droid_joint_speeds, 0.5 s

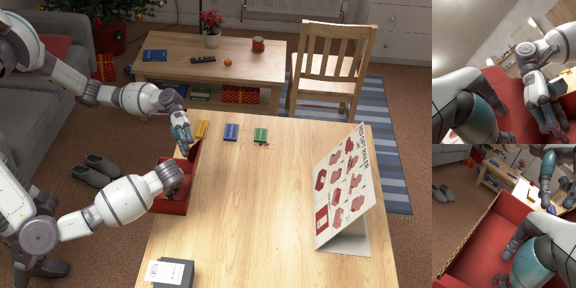R joints 65 25 -40 88 72 -81 -52, 714 -33 793, 1 1 -100, 0 100 1, 12, tips 22 36 152, 23 82 154, 9 54 91. L joints 46 32 -19 100 97 -46 -56, 742 96 905, 34 -62 -71, -35 61 -71, 18, tips 22 -31 153, 23 -84 154, 9 -55 93. Torso joints 451. Base. Camera 1028 -1320 2161, -9 76 -64, 99 13 2

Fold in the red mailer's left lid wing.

[0.00, 0.00, 0.00, 0.00, 0.00, 0.00, 0.00, 0.85, 0.000, 0.000, 0.000, 0.000, 0.000, 0.000, 0.000, 0.000, 0.000, 0.06, -0.07, -0.04, -0.09, -0.08, 0.05, 0.02, 0.83, 0.000, 0.000, 0.000, 0.000, 0.000, 0.000, 0.000, 0.000, 0.000, 0.000, 0.000, 0.000, 0.000]
